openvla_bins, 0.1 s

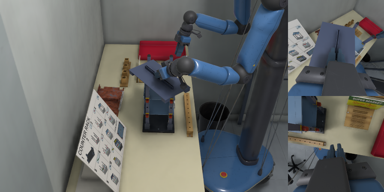R 198 -247 1899, -24 80 55, -30 -60 74, 11. L 68 -102 1532, -45 10 89, 80 -39 45, 10. Base. Camera 1246, 0 -78 -63

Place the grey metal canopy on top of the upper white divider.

128 128 128 128 128 128 29 129 121 135 126 139 138 1 128 128 128
